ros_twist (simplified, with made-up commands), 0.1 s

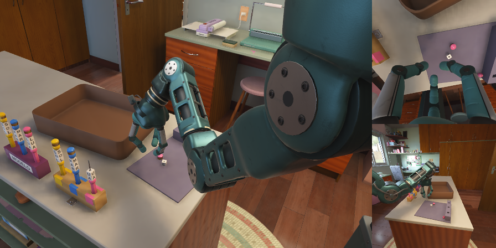R 397 -333 104, 0 0 -100, -87 -49 0, 28, tips 0 -23 153, 19 11 152, -19 11 152. Base. Camera 158 244 614, 20 -80 -56, -96 -28 6

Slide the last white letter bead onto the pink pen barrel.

twist: {linear: {x: -0.067, y: -0.113, z: -0.128}, angular: {x: 0.02, y: 0.00, z: 0.20}}
gripper: {position: 0.029}
thumb: {thumb_x: 0.000, thumb_y: 0.000, thumb_z: 0.000}
index: {index_x: 0.000, index_y: 0.000, index_z: 0.000}
middle: {middle_x: 0.000, middle_y: 0.000, middle_z: 0.000}
cmd_vel: {linear: {x: 0.000, y: 0.000}, angular: {z: 0.00}}
